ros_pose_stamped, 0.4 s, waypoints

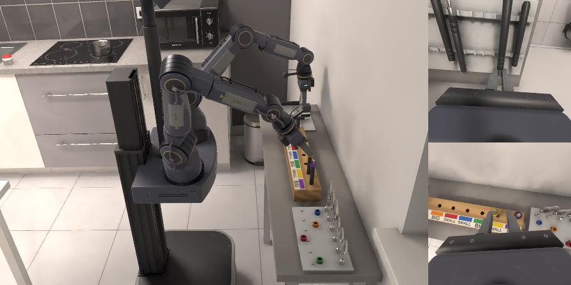R 507 -237 161, 58 16 -80, 25 -97 -1, 30. L 584 360 52, 5 -1 -100, 1 100 -1, 8. Base. Camera 288 -1411 916, -7 85 -52, 100 5 -5
right_pose: {position: {x: 0.5066, y: -0.2375, z: 0.1612}, orientation: {x: -0.941, y: -0.120, z: -0.315, w: 0.046}}
right_gripper: {position: 0.0300}
left_pose: {position: {x: 0.5836, y: 0.3598, z: 0.0524}, orientation: {x: 0.004, y: 1.000, z: -0.004, w: 0.025}}
left_gripper: {position: 0.0084}
base: {forward: 0.0000, left: 0.0000, turn_left: 0.000}

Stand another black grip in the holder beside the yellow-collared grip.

right_pose: {position: {x: 0.4878, y: -0.3820, z: 0.1398}, orientation: {x: -0.941, y: -0.106, z: -0.319, w: 0.040}}
left_pose: {position: {x: 0.5276, y: 0.2350, z: 0.1061}, orientation: {x: 0.055, y: 0.974, z: -0.057, w: 0.211}}
left_gripper: {position: 0.0004}
